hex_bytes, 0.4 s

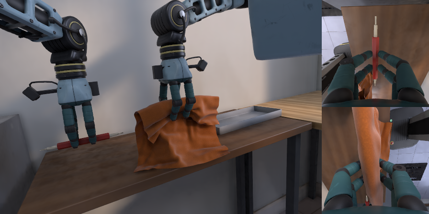R 33 104 445, 0 100 0, 37 0 -93, 10, tips 19 -22 131, 19 4 131, -19 7 130, -19 -19 131. L -189 125 393, 0 100 0, -38 0 93, 10, tips 19 13 131, 19 -13 131, -19 -13 131, -19 12 131. Base. Camera 216, -2 18 98, 99 11 0

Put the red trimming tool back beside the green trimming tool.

7FF6649A8800800800FFF800800800800800800800800800800800800800800800800800800FFF800800800800800800800800800800800800800800800
